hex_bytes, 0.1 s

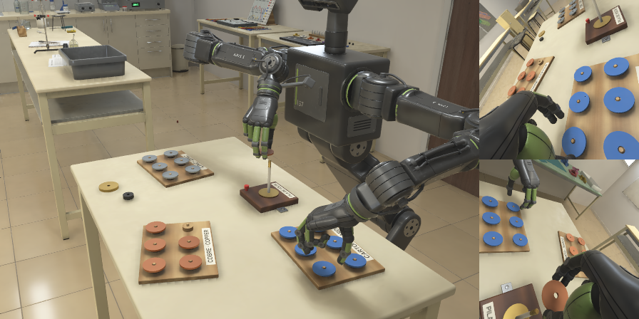R 68 450 1124, -1 100 -4, -36 -4 -93, 41, tips 15 18 125, 24 74 126, 6 74 125, -10 41 61, -21 40 56. L 176 543 797, -3 100 1, 84 3 -54, 55, tips 15 -12 124, 24 -82 125, 6 -82 125, -10 -40 66, -21 -39 60. Base. Camera 605, 0 39 92, 100 0 0

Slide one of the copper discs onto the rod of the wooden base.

8237BA7F88017FE816BB48007F28028008008008008008008017FD80F8008008008008008008008008006D2800800800800800800800800800800800800800800800800800800
